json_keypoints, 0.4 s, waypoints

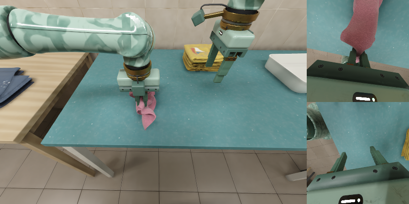R 542 -187 205, 1 1 -100, 100 0 1, 71. L 494 39 109, 1 0 -100, 1 -100 0, 11. Base. Head 0 49. Camera 224 0 419, 66 0 -75, 0 -100 0
{"right": {"points": [540.6, -187.5, 325.3, 496.2, -186.8, 204.8, 587.4, -186.9, 205.8]}, "left": {"points": [492.8, 39.0, 229.4, 493.7, 23.0, 109.5, 493.4, 54.1, 109.4]}, "base": [0.0, 0.0, 0.000], "head": [-0.001, 0.851]}

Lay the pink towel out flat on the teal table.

{"right": {"points": [540.5, -187.3, 325.3, 496.2, -186.6, 204.9, 587.4, -186.7, 205.8]}, "left": {"points": [511.9, 39.0, 275.1, 512.7, 25.8, 155.2, 512.4, 51.2, 155.0]}, "base": [0.0, 0.1, 0.000], "head": [-0.002, 0.851]}
